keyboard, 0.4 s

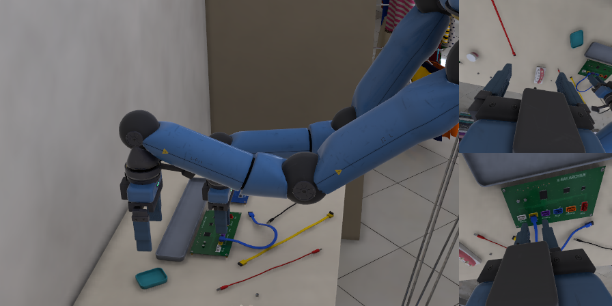R -47 1020 1492, 0 100 0, 18 -1 98, 28. L -184 804 1164, 0 100 0, 10 0 99, 94. Base. Camera 1083, -1 48 88, 100 3 0

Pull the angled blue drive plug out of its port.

R> a1 f5 s3
